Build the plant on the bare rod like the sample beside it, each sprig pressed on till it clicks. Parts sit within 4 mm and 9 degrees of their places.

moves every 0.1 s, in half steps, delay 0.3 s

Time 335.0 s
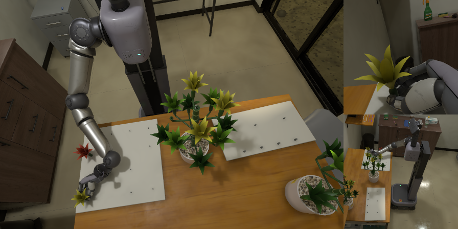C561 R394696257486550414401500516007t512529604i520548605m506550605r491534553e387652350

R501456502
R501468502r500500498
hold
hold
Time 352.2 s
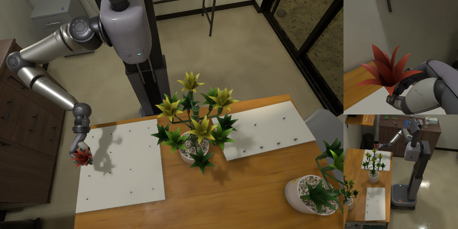C561 R408663286553553434422501437006t513529604i519546605m506549605r491536547e347616370

R593406475502504499500
R594404490503506500500
R594402503503506500500
R592402517502506499500
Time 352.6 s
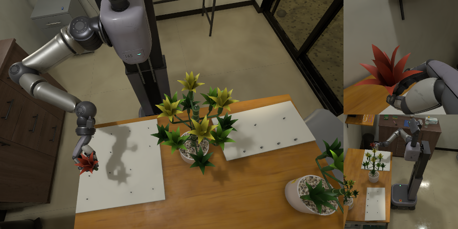C561 R424648279553554435421503438006t513529604i519546605m506549605r491536547e354617358

R591402528502506499500e568478434
R585402537e574474439
R581400545502504499500e574468445
R575400553502502499500e574458452
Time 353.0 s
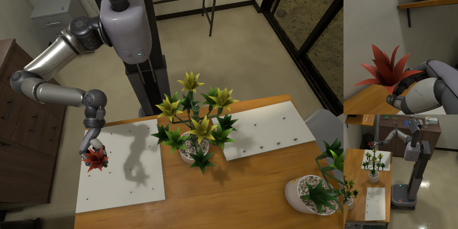C561 R440631280551554433419504441006t513529604i519546605m506549605r491536547e365613345

R573400560
R569404568503500500500e568416470
R568406574e565390482
R567408575502500499500e564372498
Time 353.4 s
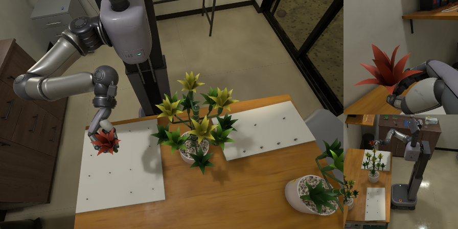C561 R451615288550555433418505443006t513529604i519546605m506549605r491536547e375608337

R569412578502500499500e567372511
R572414576503500498500e570372524
R579420575e578374538
R587424569504500499500e584380551
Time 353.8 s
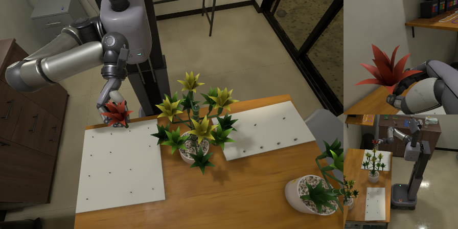C561 R463599300550555434418506443006t513529604i519546605m506549605r491536547e387592333

R600438556e594392561
R612454536504502499500e605408565
R617478513502504499500e609428564
R612500491502504499500t500508497m499496498r500501500e607448561
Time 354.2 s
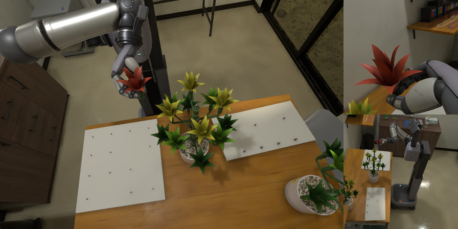C561 R479584314551557435418508443006t513529604i519546605m506549605r491536547e405565342

R593512475502504499500e591472548
R567518472e567494526
R540514476
R517510486499500498500
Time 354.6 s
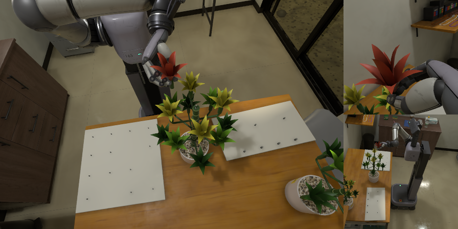C561 R499582314549557434416509446006t513529604i519546605m505549605r491536547e423554353

hold
R500500500
hold
hold
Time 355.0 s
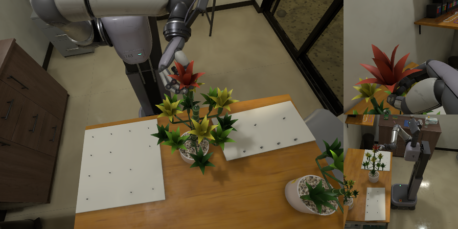C561 R504585311549557434416509446006t512529604i519546605m505549604r491537547e429555354

hold
hold
R498500501
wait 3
R512506493
R522514486
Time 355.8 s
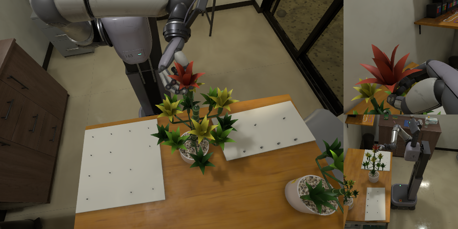C561 R504585311549557434416509446006t512529604i519546605m505549604r491537547e428555354

R529520482
R528520483
R520518487
R514516492
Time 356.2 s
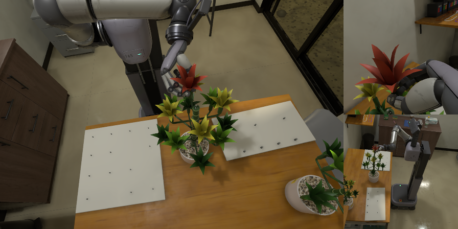C561 R506586309549557434416509446006t512529604i519546605m505549604r491537547e431557353

R508512497
hold
hold
hold
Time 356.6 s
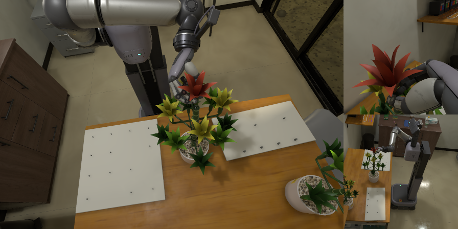C561 R509590307549557434416509446007t512529604i519546605m505550605r491537547e434559352

R500502503
R500504503
R498506501
R498508501
R498510501
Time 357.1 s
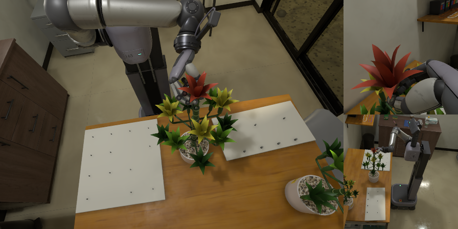C561 R510590307549557434416509446007t512528604i519546605m505550605r491537547e435559352

R501510502t500508498i500495498
hold
hold
R498500501
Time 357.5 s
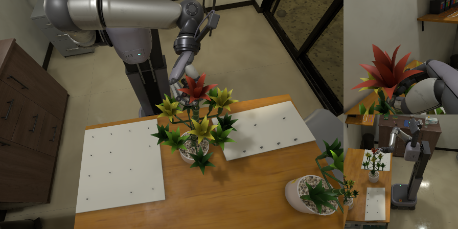C561 R509592307549557434416509446007t512528604i519546605m505550605r491537547e434559352

hold
hold
R500506500t501512497m500495499
R502514499t502518494i498493497m500492497
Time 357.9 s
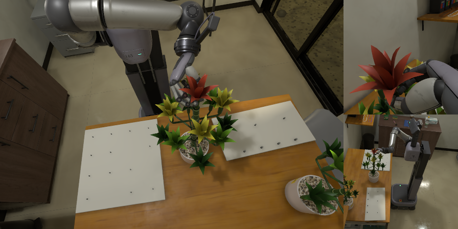C561 R509592307549557434416509446007t512528604i520545605m505550604r491537547e435559352

R502516499t502519493i498492497
R502516499m499491496
R502518499
R503518498
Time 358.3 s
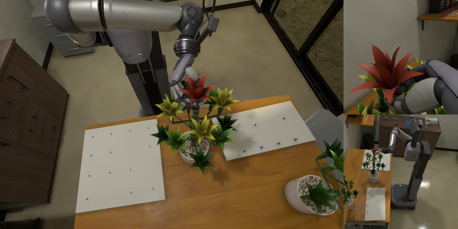C561 R509594307549557434416509446006t513528604i520546605m506549605r491537547e435560351

R503518498
hold
R502516496
hold
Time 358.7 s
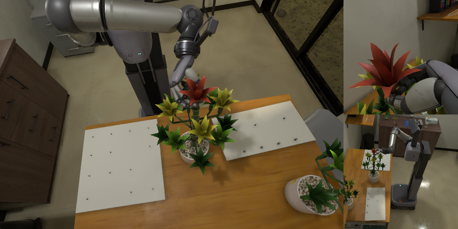C561 R509594307549556433416509446006t514529604i521545605m505549605r491537547e435560351

Rt501519492
hold
Re500528474
R503516498e500552454
Re500574442
Re504582443
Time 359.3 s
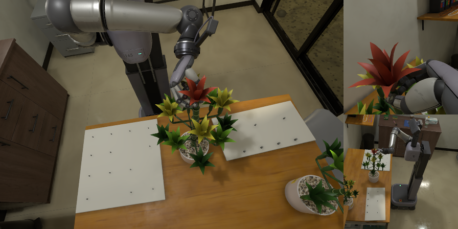C561 R509594307549556433416509446006t515529604i521546605m505549605r491537547e435561351

Re506586449
Re512588457
Re514586466
R502514496e513568477
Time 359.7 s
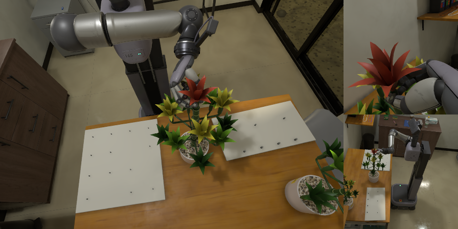C561 R509594307549556433416509446006t515529604i521546605m505549605r491537547e435573341

hold
hold
hold
R503514495t500517494i497492497m500493497
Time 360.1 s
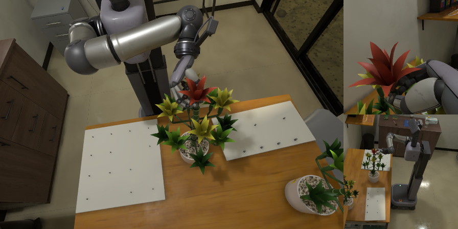C561 R509594307549556433416509446006t515529604i521546605m505549605r491537547e437584337

Rt500507498i499497499m500497499e498496501
R499512498t500499500i500501500m500501500
R497506505t500498500i500502500m500502500e492482503
R491494515t499498500i500502500m500503500e489472506
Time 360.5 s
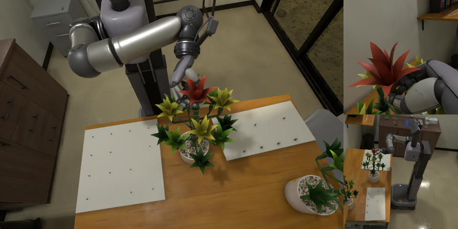C561 R509594307549556433416509446006t515529604i521546605m505549605r491537547e437584337

R484482525t499497500i500504500m500504500e485460510
R479474534t499495500i500508500m500505501r500499503e481456512
R477472539t498496500i499507499r500498505e478454514
R477474536t498495500i499509500m500506500r500498505e481452518
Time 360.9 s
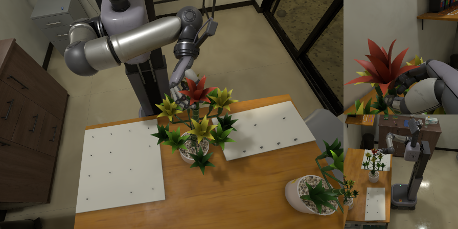C561 R509595308549557434416509446012t515526604i521549606m505551605r491537547e436582337

R478476533i499505500m500505500r500498505e476454519
R474480528500494500500t499497500r500499504e466456514
R466482524500486500500e447458511
R459486519498480501500e432462508
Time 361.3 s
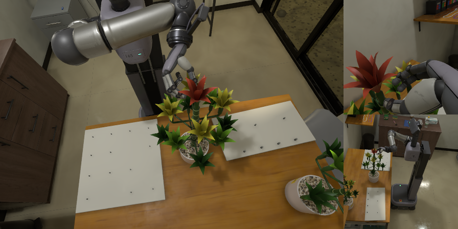C561 R504590315549557434416509446026t513520604i520559605m505558605r491534552e431572341

R456490515498476501500r500500501e422466508
R449492512498472501500e408470509
R443492512500468503500e393478510
R437494511500462503500e384494507
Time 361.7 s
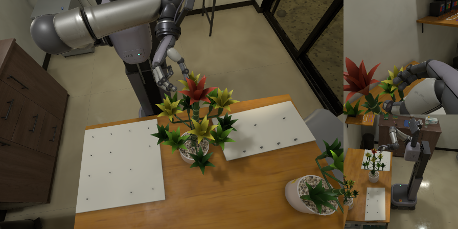C561 R498587318555556439422509438028t513519604i520560605m505560605r491534555e421565342

R433494512498460504500e378512504
R433494509495458504500
R437494504494458505500
R440496499492458503500
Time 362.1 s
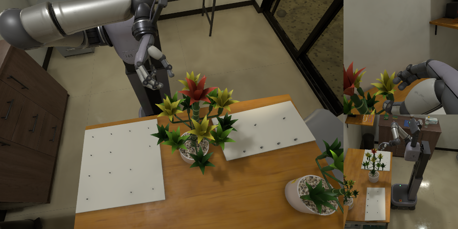C561 R488586321567557451437507422028t513519604i520560605m505560605r491534555e401563344

R444494493494458502500
R450496491494460502500
R457496491496464501500
R468496492498472501500
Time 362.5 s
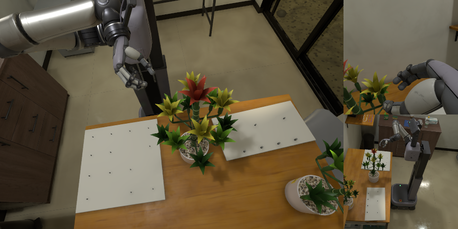C561 R478586321575556465456503410028t513519604i520560605m505560605r491534555e385568345

R478496495500480500500
hold
R497498500
hold
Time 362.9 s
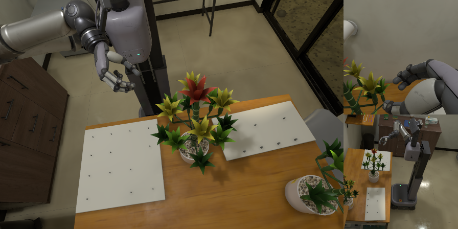C561 R470585320580556480476501403028t513519604i520560605m505560605r491534555e369578349

hold
hold
hold
R504500502
R507502502
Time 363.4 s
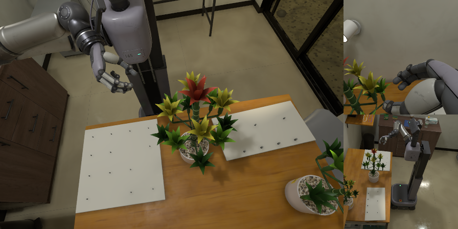C561 R469585320581556483478501402028t513519604i520560605m505560605r491534555e366580351

hold
hold
hold
hold
R500512487500494500500
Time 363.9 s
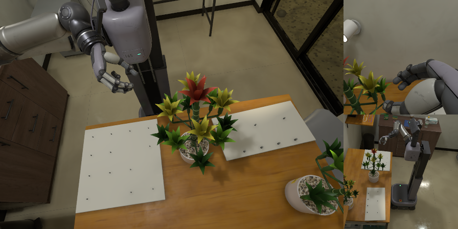C561 R470585320581556483478501402028t513519604i520560605m505560605r491534555e366579350

R498530471500486500500
R496554450499478498500
R495572432499470498500
R495584420499464496500e476572499
R498590410501460494500e487568493
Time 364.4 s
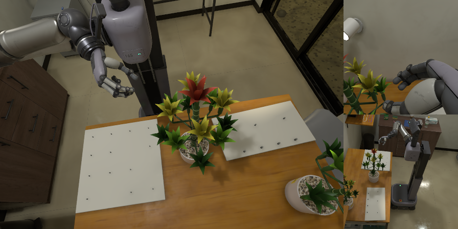C561 R469589316582556488485501401028t513519604i520560605m505560605r491534555e364584350

R504592408501458494500e504560482
R513590406499458493500e518554471
R530586412498458494500e541556455
R548580422498458494500
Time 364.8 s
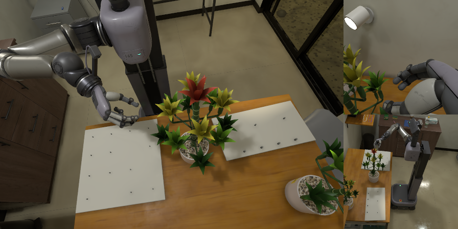C561 R469603303584554505505502400028t513519604i520560605m505560605r491534555e361593350

R568570441499460496500
R579556458500464497500
R574540480499474498500
R558526495499484498500
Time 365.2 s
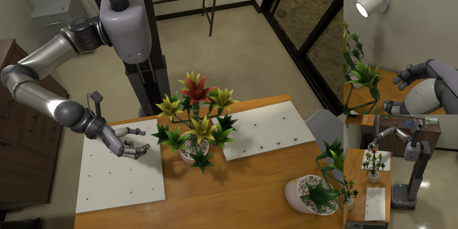C561 R474618289582551527531501405028t513519604i520560605m505560605r491534555e367603343

R532514502
hold
hold
hold
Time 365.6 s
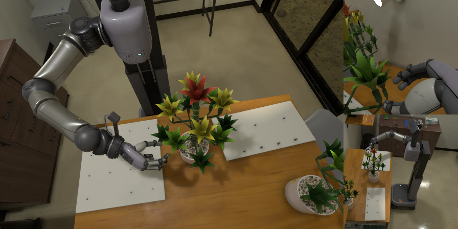C561 R486625285577550540545501411028t513519604i520560605m505560605r491534555e382612334

R502498503
R505498503
R515504509
R528510513498500501500
R536514517
